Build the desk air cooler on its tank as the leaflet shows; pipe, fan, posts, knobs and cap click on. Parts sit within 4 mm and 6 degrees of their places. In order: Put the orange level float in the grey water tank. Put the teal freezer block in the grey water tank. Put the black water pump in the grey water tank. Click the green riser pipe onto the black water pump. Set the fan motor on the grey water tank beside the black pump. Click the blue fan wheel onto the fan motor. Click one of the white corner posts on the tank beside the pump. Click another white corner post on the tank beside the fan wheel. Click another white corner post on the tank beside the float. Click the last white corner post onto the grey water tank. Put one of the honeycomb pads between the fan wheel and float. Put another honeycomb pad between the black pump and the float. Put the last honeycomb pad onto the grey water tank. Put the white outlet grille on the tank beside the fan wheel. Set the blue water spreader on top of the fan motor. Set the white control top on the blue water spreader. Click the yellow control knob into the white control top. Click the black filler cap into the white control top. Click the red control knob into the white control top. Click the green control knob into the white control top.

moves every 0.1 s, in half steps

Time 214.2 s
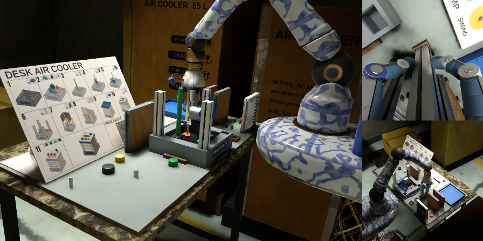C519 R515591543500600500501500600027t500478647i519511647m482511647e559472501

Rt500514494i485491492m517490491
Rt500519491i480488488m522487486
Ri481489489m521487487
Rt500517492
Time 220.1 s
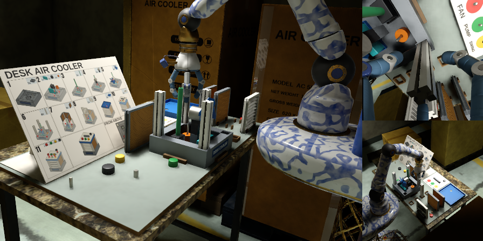C519 R508570521502600498500502600065t500459647i535520646m465521647e567464488

R500436500
R502436501
R506442507500504500500
R514450514500510500500
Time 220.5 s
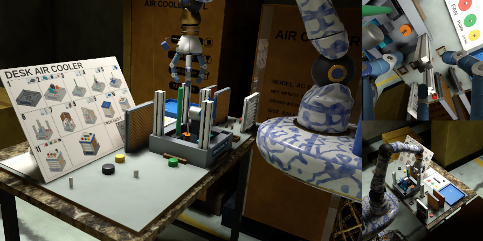C519 R509557521502600498503502600065t500459647i535520646m465521647e573460486

R531466526500524500500
R548482537502538501500
R560494545504546499500
R561504548504550499500
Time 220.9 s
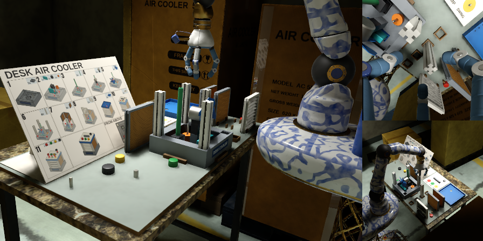C519 R520553530501600499531500595065t500459647i535520646m465521647e579457486

R553520541502544501500
R541534532502534501500
R523540519502520501500
R508538507
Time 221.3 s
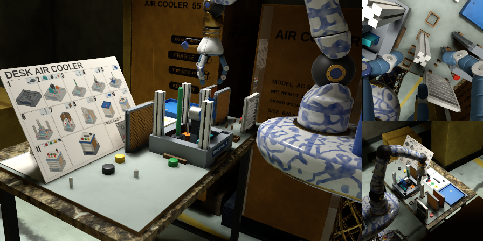C519 R528560536500600500551500586065t500459647i535520646m465521647e581457488

R502524501
hold
hold
hold
R500528500t500503500i498499500m503498500
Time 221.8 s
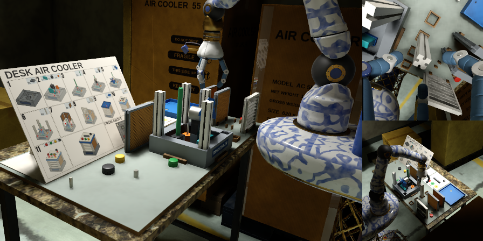C519 R528562536500600500551500586065t500459647i535520646m465521647e580457488

R500556500t500505500i496498500m504497500
R499574502t500505500m504497500
R500582500t500505500i496498500m505497500
R502580501499500502500t500505500i496498500m505497500
